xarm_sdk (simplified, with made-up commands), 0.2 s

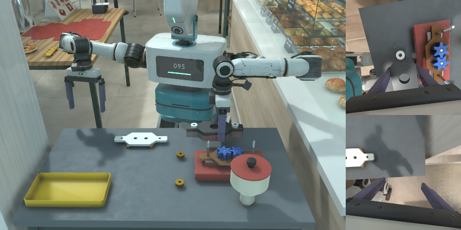R 344 -340 94, 14 1 -99, 8 -100 0, 128. L 344 216 76, 1 1 -100, 96 26 1, 80. Base. Camera 1384 386 788, -81 -27 -52, -31 95 -3
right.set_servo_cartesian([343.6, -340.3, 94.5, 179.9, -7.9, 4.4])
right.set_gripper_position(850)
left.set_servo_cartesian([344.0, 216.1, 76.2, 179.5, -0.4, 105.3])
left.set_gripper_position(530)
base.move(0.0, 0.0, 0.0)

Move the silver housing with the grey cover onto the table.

right.set_servo_cartesian([343.3, -340.4, 94.1, 180.0, -7.9, 4.4])
left.set_servo_cartesian([316.3, 195.3, 47.2, 179.9, 0.0, 105.2])
left.set_gripper_position(446)
base.move(-0.1, 0.0, 0.0)
